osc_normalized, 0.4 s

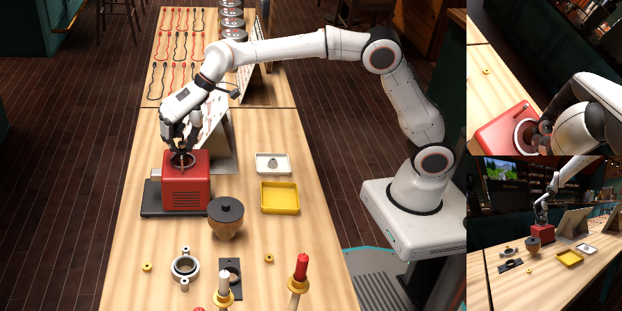R 761 -175 987, 1 0 -100, 98 22 0, 6, tips 21 46 176, 22 84 178, 9 62 102, -14 57 91, -30 56 82. Base. Camera 884 919 1780, -20 -78 -60, -97 22 4

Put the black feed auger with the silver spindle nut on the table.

[0.002, 0.001, 0.021, 0.000, 0.000, 0.000, 1.00, 0.003, 0.006, -0.002, 0.000, 0.000, 0.000, 0.001, 0.003, -0.030, 0.001, 0.005, -0.036, 0.001, 0.009, -0.024, 0.000, 0.000, 0.000]
